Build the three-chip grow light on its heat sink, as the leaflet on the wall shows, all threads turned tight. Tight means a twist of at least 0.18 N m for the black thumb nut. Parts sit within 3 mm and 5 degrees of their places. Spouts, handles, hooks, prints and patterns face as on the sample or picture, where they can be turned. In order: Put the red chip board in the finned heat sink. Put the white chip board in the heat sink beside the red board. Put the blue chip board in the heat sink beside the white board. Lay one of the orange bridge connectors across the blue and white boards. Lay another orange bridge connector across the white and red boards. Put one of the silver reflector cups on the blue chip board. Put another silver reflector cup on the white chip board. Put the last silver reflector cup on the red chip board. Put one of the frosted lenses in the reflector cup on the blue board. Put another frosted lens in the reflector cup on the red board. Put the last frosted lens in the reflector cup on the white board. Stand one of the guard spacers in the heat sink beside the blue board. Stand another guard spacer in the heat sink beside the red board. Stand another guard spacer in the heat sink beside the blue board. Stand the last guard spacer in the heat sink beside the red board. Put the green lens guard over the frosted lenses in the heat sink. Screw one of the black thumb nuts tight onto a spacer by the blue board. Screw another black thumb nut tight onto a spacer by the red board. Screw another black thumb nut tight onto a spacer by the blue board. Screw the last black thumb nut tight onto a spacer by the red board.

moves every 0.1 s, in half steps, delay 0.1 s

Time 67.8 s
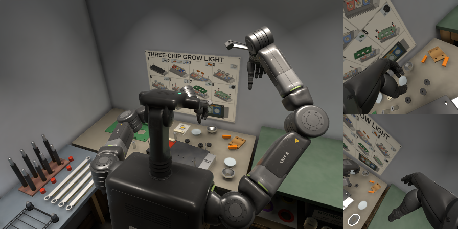C533 R580608474500600500538501592096t515488623i521606624m504606625r487607622l472604602e597607394 L533681516500600500446500416028t515475624i524432625m506431625r490459566l478461559e444653476

B517484500
B508492500
hold
hold
hold
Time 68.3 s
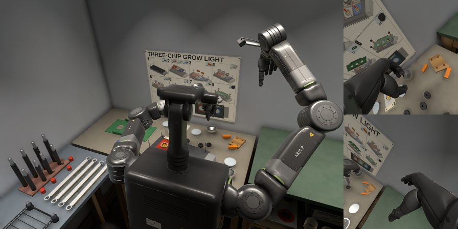C533 R589607477500600500538500592096t515488623i521606624m504606625r487607622l472604602e607607398 L542681520500600500446500416028t515475624i524432625m506431625r490459566l478461559e453653481

hold
hold
hold
hold
hold
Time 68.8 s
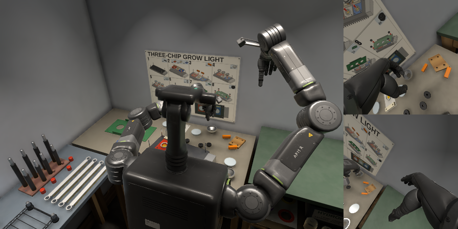C533 R589608478500600500538500592096t515488623i521606624m504606625r487607622l472604602e607607398 L542681520500600500446500416028t515475624i524432625m506431625r490459566l478461559e454653481

hold
hold
L487506506
L472516513500498500500
L446530525500496500500
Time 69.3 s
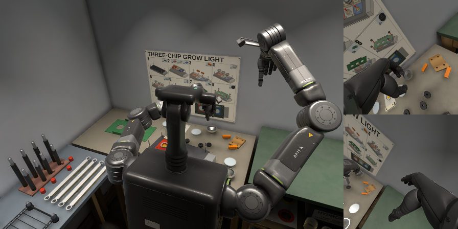C533 R589607477500600500538500592096t515488623i521606624m504606625r487607622l472604602e607607398 L541681520501600500446500416028t515475624i524432625m506431625r490459566l478461559e453653481

L426542535500494500500
L414552543500494500500
L411554546500494500500
L409554546500494500500e431524490
L409554546500494500500e435520487
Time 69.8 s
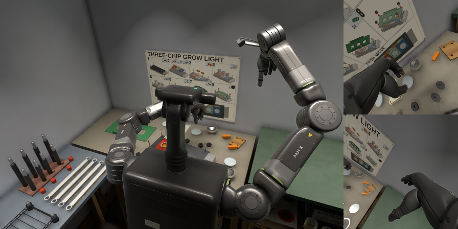C533 R589607478500600500538500592096t515488623i521606624m504606625r487607622l472604602e607607398 L524692529500600500450500413028t515475624i524432625m506431625r490459566l478461559e439660480

L411554544500494500500e440520484
L411554544500494500500e447522483
L420552539500494500500e457520484
L433546533
L459534519
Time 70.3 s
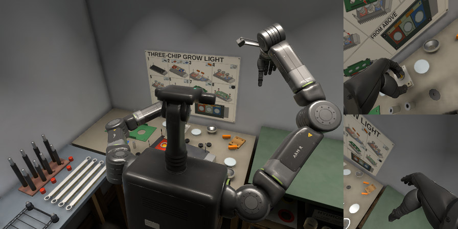C533 R589607478500600500538500592096t515488623i521606624m504606625r487607622l472604602e607607398 L502706540500600499455500411028t515475624i524432625m506431625r490459566l478461559e424665476

L485522507
L501512498
L503506497
hold
L501500498500498500500
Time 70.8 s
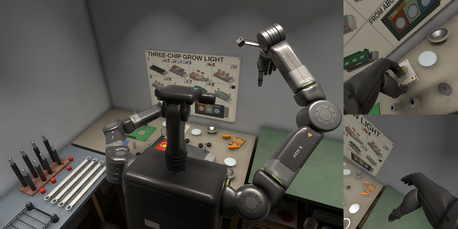C533 R589607478500600500538500592096t515488623i521606624m504606625r487607622l472604602e607607398 L497712543500600499455500411028t515475624i524432625m506431625r490459566l478461559e421668475

hold
hold
hold
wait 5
L501510496
L501522496502502501500t500498500i500503500m500503500
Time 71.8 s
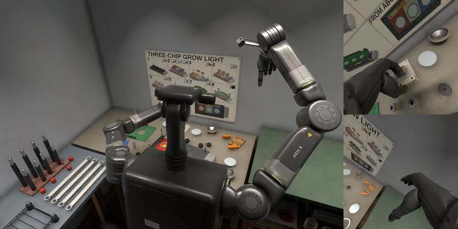C533 R589607478500600500538500592096t515488623i521606624m504606625r487607622l472604602e607607398 L497713543500600499456500410028t515475624i524432625m506431625r490459566l478461559e422668475

L499532496t500496500i500505500m500505500
L499528497502502501500t500496500i500505500
L499516497t500496500i500505500m500505500
L501506498t500496500i500505500m500505500
L501498498t500496500i500505500m500505500
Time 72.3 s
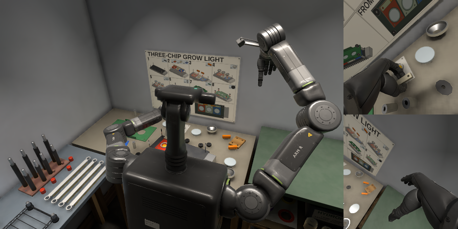C533 R589607478500600500538500592096t515488623i521606624m504606625r487607622l472604602e607607398 L497719543500600500455500411018t515470624i524438626m506437625r490459566l478461559e422671474

Lt500496500i500505500m500505500
Lt500497499i500502499m500502499
Lt501488496i499505498m499505497r500500498l501500498
Lt502479492i498509496m499508495r500500497
L499488497t502477491i498510496m499509495l501500497
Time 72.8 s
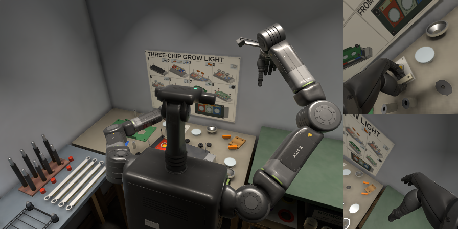C533 R589607478500600500538500592096t515488623i521606624m504606625r487607622l472604602e607607398 L497719543500600500455500411012t515468624i524441625m506441625r490459565l479461558e422671474

L499472497500502500500t502478492i498511496m500510496r500500497
L500454494500510500500t502479493r500500497l500500498
L502442488500522500500l500500498
L504446484500532500500m499511495r500500497l500500498
L502462484501538498500
